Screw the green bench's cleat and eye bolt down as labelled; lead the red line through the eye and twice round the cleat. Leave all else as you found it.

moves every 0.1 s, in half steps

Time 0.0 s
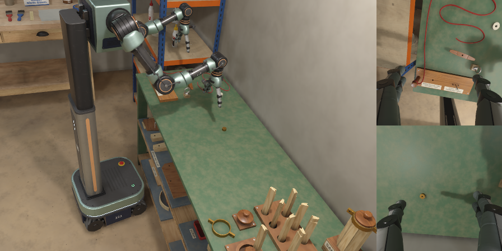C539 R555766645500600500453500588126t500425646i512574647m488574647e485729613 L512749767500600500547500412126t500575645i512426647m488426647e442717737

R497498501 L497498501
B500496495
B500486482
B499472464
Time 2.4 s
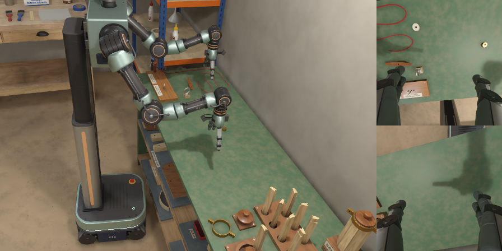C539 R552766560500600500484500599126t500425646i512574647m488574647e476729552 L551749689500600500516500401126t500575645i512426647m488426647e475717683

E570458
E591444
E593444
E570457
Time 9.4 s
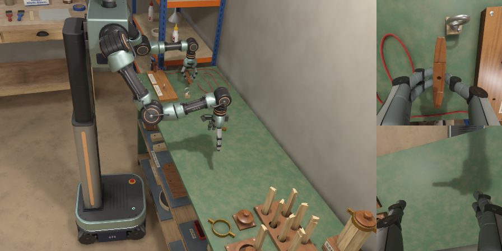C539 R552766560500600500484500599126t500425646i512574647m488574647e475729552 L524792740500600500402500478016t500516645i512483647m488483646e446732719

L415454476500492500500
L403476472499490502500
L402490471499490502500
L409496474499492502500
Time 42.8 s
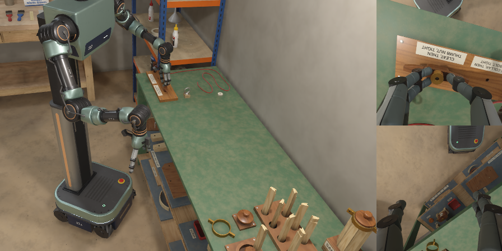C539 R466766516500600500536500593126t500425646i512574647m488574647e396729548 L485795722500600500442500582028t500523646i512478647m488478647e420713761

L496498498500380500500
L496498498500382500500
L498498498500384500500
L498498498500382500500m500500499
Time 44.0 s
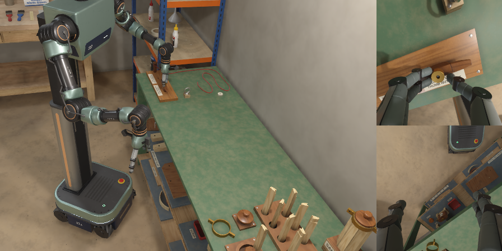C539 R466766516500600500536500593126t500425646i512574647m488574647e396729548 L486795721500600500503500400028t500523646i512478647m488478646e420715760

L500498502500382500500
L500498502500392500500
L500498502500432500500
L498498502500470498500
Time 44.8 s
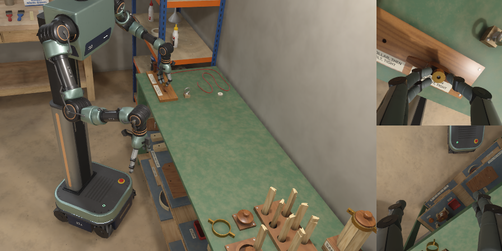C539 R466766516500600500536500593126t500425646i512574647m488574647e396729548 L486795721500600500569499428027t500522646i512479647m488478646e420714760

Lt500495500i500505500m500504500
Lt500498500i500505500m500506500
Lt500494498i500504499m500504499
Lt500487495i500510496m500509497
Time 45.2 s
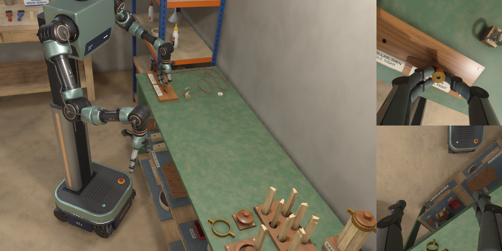C539 R466766516500600500536500593126t500425646i512574647m488574647e396729548 L486795721500600500569500428019t500519646i512482647m488483647e420714760

L498498500500508500500t500481492i500514494m500512495
L496498500500548500500t500486495i500510496m500508497
L496498500500590500500m500508497
L494498499500610500500t500488495
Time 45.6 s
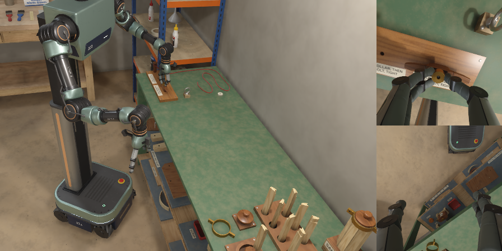C539 R466766516500600500536500593126t500425646i512574647m488574647e396729548 L486795721500600500543500410016t500517645i512483647m488484646e420714760

L494496499500618500500m500507498
L494498499500618500500
L494498499500620500500t500487495i500511496m500508497
L494496499500620500500t500489495m500508497
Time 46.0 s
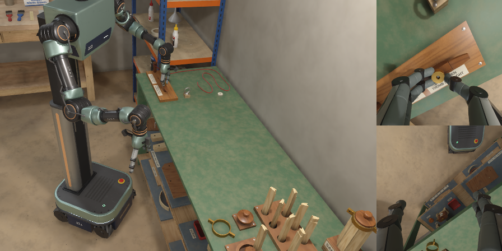C539 R466766517500600500536500593126t500425646i512574647m488574647e396729548 L486795721500600500461500408016t500517645i512483647m488484646e420714760

L494498499500616500500t500487495i500512496m500509497
L494498501500616500500t500485494i500514495m500511496
L494496501500618500500t500484494i500515495m500512496
L494496501500620500500
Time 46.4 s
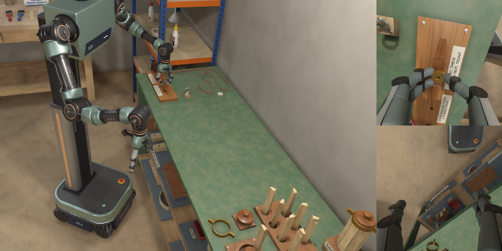C539 R466766517500600500536500593126t500425646i512574647m488574647e396729548 L485795722500600500405500468016t500516645i512482647m488484646e420714761

L494498501500618500500t500485494
L494498501500618500500t500487495i500515495
L496498501500618500500t500488495i500514495m500511496
L496498500500618502500t500489495i500513495
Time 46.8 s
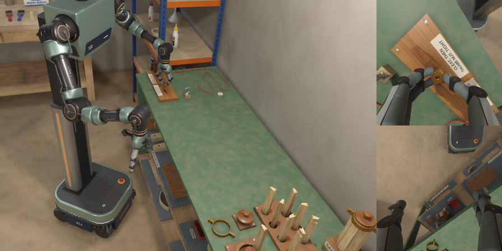C539 R466766517500600500536500593126t500425646i512574647m488574647e396729548 L486796722501600500413501549016t500516645i512482647m488483647e420713761

L496498500500618502500m500510496
L496498500500618500500
L494498501500618500500t500488495
L494496501500618500500t500486494i500513495m500511496
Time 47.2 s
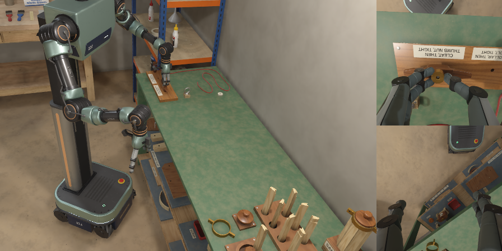C539 R467766517500600500536500593126t500425646i512574647m488574647e396729548 L486796722501600500479500598016t500516645i512483646m488484646e420713761

L494496499500618500500i500514495
L496498500502618500500t500485494m500512496
L496498500502616500500
L494496499500620500500
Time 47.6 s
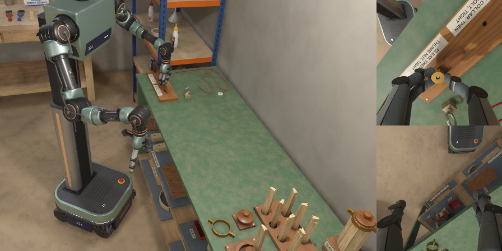C539 R466766517500600500536500593126t500425646i512574647m488574647e396729548 L487796722501600500558500581016t500517645i512483646m488484646e420713761

L494498499500620502500
L496498500502616500500t500485494i500512496m500510496
L496498500502616500500
L494498499500616500500t500487494i500511496m500508496
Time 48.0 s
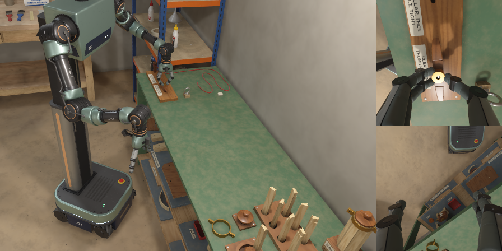C539 R466766516500600500536500593126t500425646i512574647m488574647e396729548 L487796722500600500600500510016t500517646i512484646m488485646e420714760

L496498501500586500500
L496498501500538500500
Lt500485494i500512496m500509497
Lt500482493i500513495m500511496
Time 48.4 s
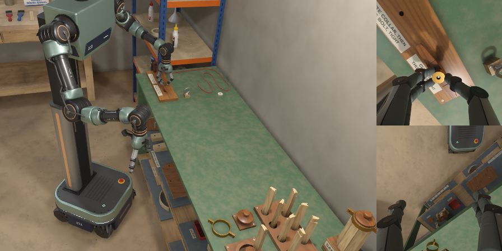C539 R466766516500600500536500593126t500425646i512574647m488574647e396729548 L486796721500600500596500472016t500517645i512484646m488485646e420714760

Lt500483493
Lt500493497i500506498m500505498
Lt500501500i500499500m500499500
Lt500502500i500498500m500498500
Lt500503500i500497500m500497500
Lt500503500i500496500m500496500
Lm500497500
hold
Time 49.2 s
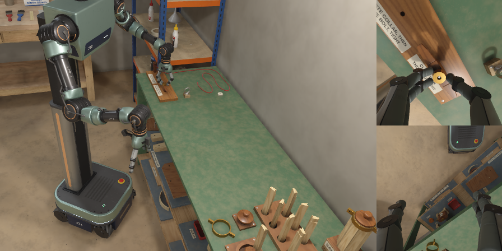C539 R466766517500600500536500593126t500425646i512574647m488574647e396729548 L486796722500600500596500472025t500522646i512479647m488480646e420714760

Lm500499500
L498498500500468500500i500499500m500499501
L498498502500422500500m500498501
L498498502500392500500
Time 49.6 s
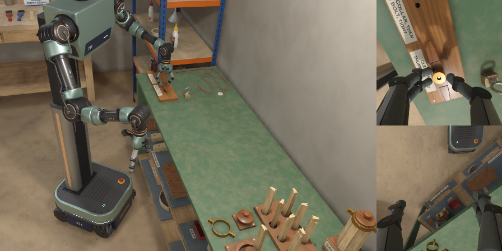C539 R466766516500600500536500593126t500425646i512574647m488574647e396729548 L486796722500600500600500508027t500522646i512478647m488479647e420714760

L498498504500384500500t500501500m500499500
L496498503500384500500
L496498501500384500500
L496496500500384500500
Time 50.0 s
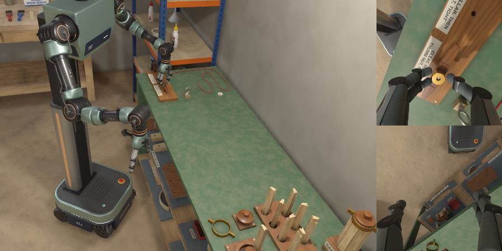C539 R466766517500600500536500593126t500425646i512574647m488574647e396729548 L486796722500600500562500578028t500523646i512478647m488478647e420713761

L496496501500384500500
L494498501500382500500
L494498499500384500500
L496498500500382500500
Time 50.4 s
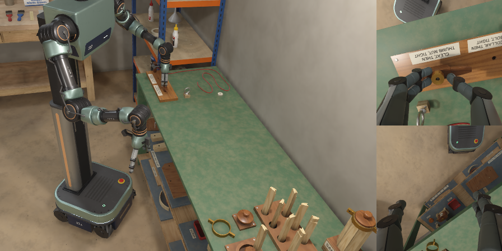C539 R466766517500600500536500593126t500425646i512574647m488574647e396729548 L485795722500600500484500599028t500523646i512478647m488478647e420713761

L496498500500382500500
L496498498500382500500
L496498498500384500500
L496498498500382500500
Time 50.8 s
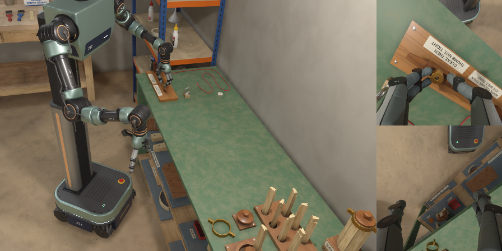C539 R466766516500600500536500593126t500425646i512574647m488574647e396729548 L485795722500600500416500554028t500523646i512478647m488478647e420713761

L496498498500382500500
L498498498500378500500
L498498498500378500500
L498498498500376500500
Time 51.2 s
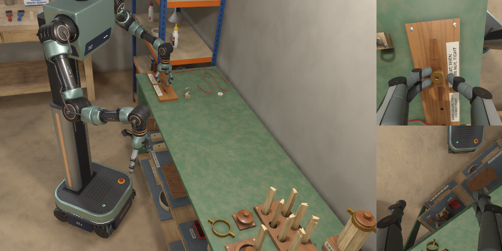C539 R466766516500600500536500593126t500425646i512574647m488574647e396729548 L485796721500600500404500471028t500523646i512478647m488478647e420714761

L500498498500374500500
L500498498500376498500
L500498498500378500500
L500498500500376500500
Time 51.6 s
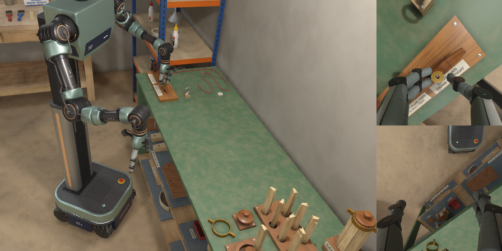C539 R466766516500600500536500593126t500425646i512574647m488574647e396729548 L486795721500600500462500408028t500523646i512478647m488478647e420714760

L500498500500378500500
L500498500500384500500
L500498500500428500500
L498498502500470500500
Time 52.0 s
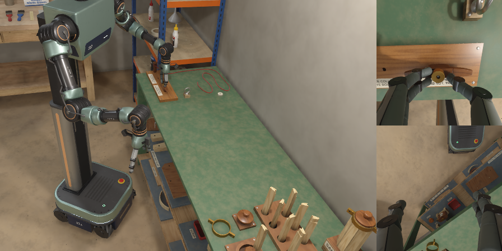C539 R466766516500600500536500593126t500425646i512574647m488574647e396729548 L486795721500600500526500403028t500523646i512478647m488478647e420715760

hold
hold
L498498500t500495500i500504500m500504500
Li500505500m500505500
Lt500495500i500505500m500505500
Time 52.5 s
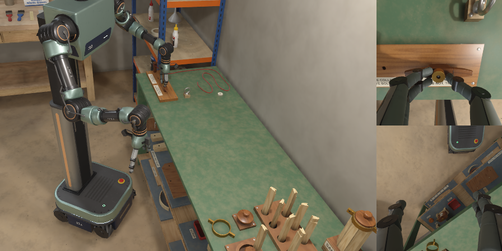C539 R466766516500600500536500593126t500425646i512574647m488574647e396729548 L486795721500600500527500404023t500520646i512480647m488480647e420714760

Lt500495500i500505500m500505500
Lt500495498i500504499m500503499
Lt500489495i500509496m500507497
L498498500500508500500t500485493i500512495m500510496
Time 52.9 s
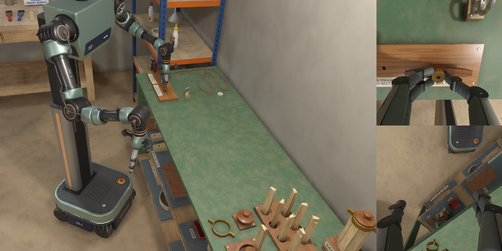C539 R466766516500600500536500593126t500425646i512574647m488574647e396729548 L486796721500600500526500404017t500517645i512483646m488484646e420714760

L496498500500546500500t500487495i500511496m500509497
L496498500500588498500t500486495i500512496m500509497
L494498499500610498500
L494498499500616500500
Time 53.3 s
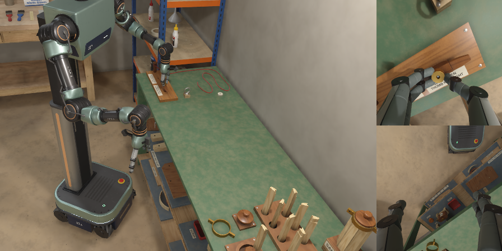C539 R466766517500600500536500593126t500425646i512574647m488574647e396729548 L486796721500600500466500406016t500516645i512482647m488484646e420714760

L494498499500616500500
L494498499500616500500t500486494i500514495m500511496
L494498499500616500500t500485494i500515495m500512496
L494498499500616500500t500484493i500516494m500513495
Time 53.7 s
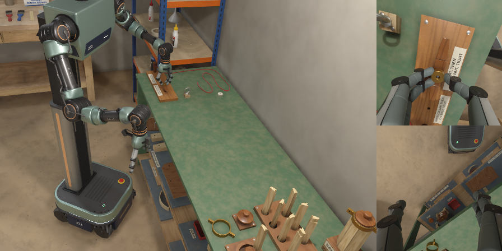C539 R466766517500600500536500593126t500425646i512574647m488574647e396729548 L485796722500600500408500462016t500516645i512482647m488484646e419714760

L494498499500616500500
L494498499500616500500t500485493i500515494
L494498499500616502500m500512495
L494498499500618502500
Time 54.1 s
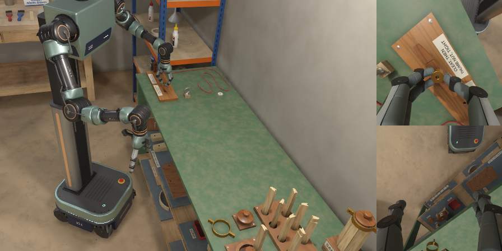C539 R466766517500600500536500593126t500425646i512574647m488574647e396729548 L486796722500600500410500543016t500516645i512482646m488484646e420713761

L494498499500618500500
L494496499500616500500
L494496499500616500500
L494498499500616502500t500484493i500516494m500514495
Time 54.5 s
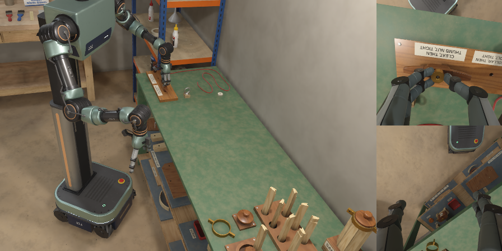C539 R467766517500600500536500593126t500425646i512574647m488574647e396729548 L486796722501600500470501595016t500516645i512482646m488484646e420713761

L494498499502618502500
L494498499502618500500
L494498499500614500500
L494498501500614502500
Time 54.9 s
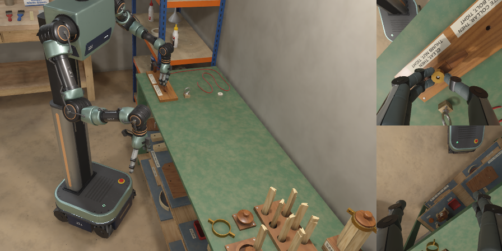C539 R466766516500600500536500593126t500425646i512574647m488574647e396729548 L487796722501600500550500587016t500516645i512483646m488484646e420713761

L494498501502616502500
L494498501502618500500m500512496
L494498501500614500500
L494498501500616500500
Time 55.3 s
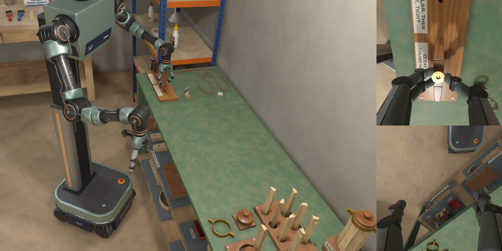C539 R466766516500600500536500593126t500425646i512574647m488574647e396729548 L487796721500600500598500521016t500517645i512483646m488485646e420714760

L494498501500616500500
L494498501502608500500t500484493i500514495m500511496
L496498501502568500500
L496498501500526500500
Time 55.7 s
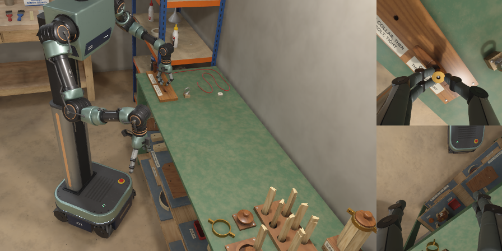C539 R466766516500600500536500593126t500425646i512574647m488574647e396729548 L486796721500600500592500461016t500517645i512483646m488485646e420715760

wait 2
Lt500488495i500510496m500508497
Lt500496499i500503499m500503499
Lt500501500i500499500m500499500
Lt500502500i500498500m500498500
Lt500503500i500497500m500496500
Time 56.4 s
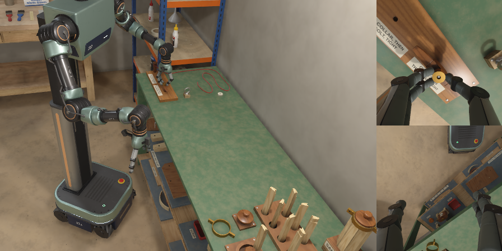C539 R466766516500600500536500593126t500425646i512574647m488574647e396729548 L486796721500600500592500460020t500520646i512482646m488483646e420714760

L498498502i500496500m500496500
Lt500502500i500497500
hold
L498498500500492500500m500499500
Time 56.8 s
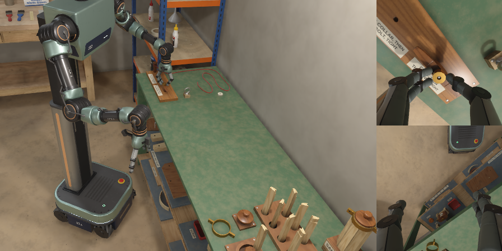C539 R466766517500600500536500593126t500425646i512574647m488574647e396729548 L486796722500600500592500461026t500522646i512479646m488480646e420714760

L498498502500454500500t500501500m500499500
L498498502500410500500m500499500
L498498504500388500500m500499500
L498498504500382500500
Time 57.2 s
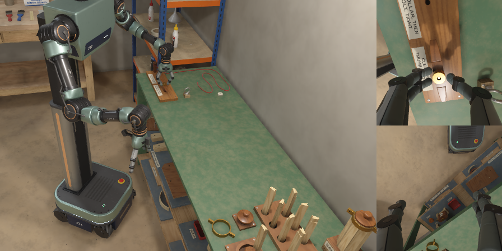C539 R466766516500600500536500593126t500425646i512574647m488574647e396729548 L486796722500600500597500523027t500523646i512479646m488479646e420714760

L496498503500380500500
L496498501500382500500
L494498499500380500500
L494498499500380500500
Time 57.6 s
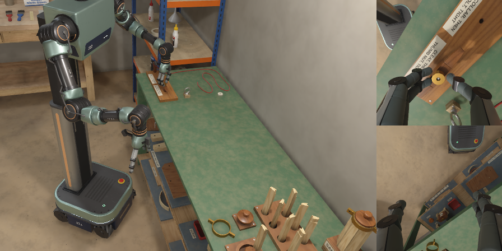C539 R466766517500600500536500593126t500425646i512574647m488574647e396729548 L486796722500600500547500588027t500523646i512479646m488479646e420713761

L494498499500378500500
L496498500500382500500
L496498500500380500500
L496498500500380500500
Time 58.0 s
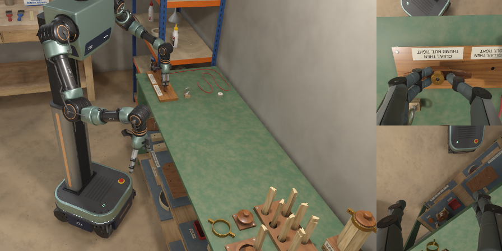C539 R466766516500600500536500593126t500425646i512574647m488574647e396729548 L485796722500600500465500594027t500523646i512479646m488478646e420713761

L496498498500380500500
L496498498500380500500
L496496498500382500500
L496498498500380500500
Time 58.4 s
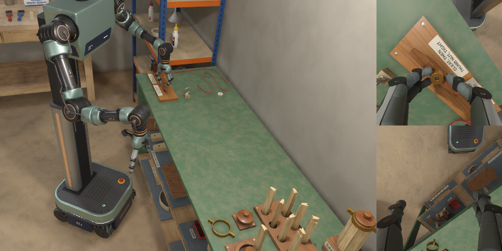C539 R466766516500600500536500593126t500425646i512574647m488574647e396729548 L485796722500600500406500534028t500523646i512479646m488478646e419714761

L498498498500380500500
L500498496500382500500
L500498496500382498500m500501500
L500498498500382498500
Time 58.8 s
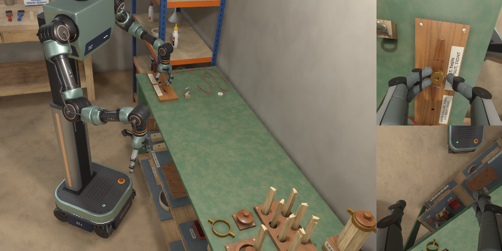C539 R466766516500600500536500593126t500425646i512574647m488574647e396729548 L485796721500600500412500452027t500523646i512479646m488478646e419715760

L500498500500380500500
L502498500500388500500
L500498500500426500500
hold
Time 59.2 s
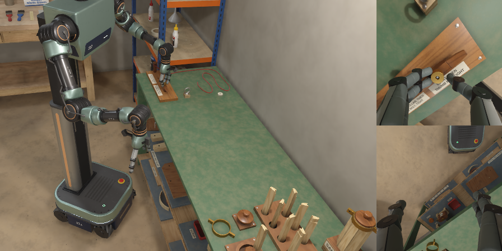C539 R466766516500600500536500593126t500425646i512574647m488574647e396729548 L486796721500600500459500409027t500523646i512479646m488478646e420715759

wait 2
Lt500495500i500505500m500504500
hold
Lt500495500m500504500
Lt500495500i500499500m500505500
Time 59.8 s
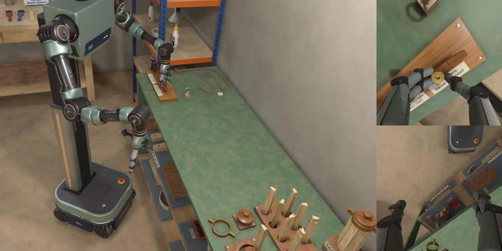C539 R466766517500600500536500593126t500425646i512574647m488574647e396729548 L486796721500600500459500409020t500518646i512481647m488481647e420715760

Lt500495500i500499500m500499500
Lt500490496i500508497m500507497
Lt500483492i500515495m500514495
Lt500482491i500517494m500517494
L498498500500524500500t500482491
L496498500500570500500
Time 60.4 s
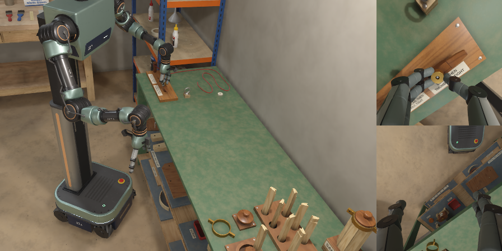C539 R466766517500600500536500593126t500425646i512574647m488574647e396729548 L486796721500600500454500411016t500515645i512482646m488483646e420715759

L496498500500606500500
L494498499500616500500
L494498499500616500500
L494498499498620500500t500480490i500518493m500518493
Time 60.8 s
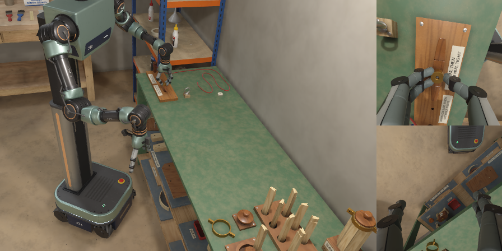C539 R466766517500600500536500593126t500425646i512574647m488574647e396729548 L485796721500600501404500471016t500515645i512482646m488483646e419715760

L494498499498618500500t500478488i500520492m500520492
L494498499500618500500t500475487i500522491m500522491
L494496499500620500500
L494496499500620502500
